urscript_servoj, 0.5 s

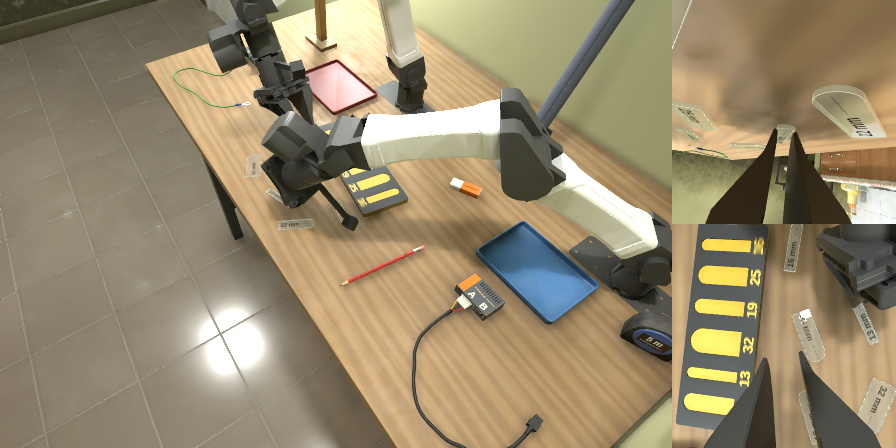R joints -12 17 97 76 62 69, 375 -251 111, -5 48 -87, 99 10 0, 25. L joints 47 60 48 32 73 -19, 463 -181 15, 21 -66 -72, 95 31 0, 12. Camera 667 329 651, -31 -51 -80, -84 54 -2
servoj([-0.2167, 0.3044, 1.6868, 1.3192, 1.0889, 1.2110]) # right
rq_move(170) # right
servoj([0.8130, 1.0398, 0.8324, 0.5503, 1.2670, -0.3263]) # left
rq_move(214) # left

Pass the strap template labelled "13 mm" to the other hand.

servoj([0.8386, 0.9287, 0.8748, 0.6232, 1.2367, -0.3642]) # left
rq_move(218) # left
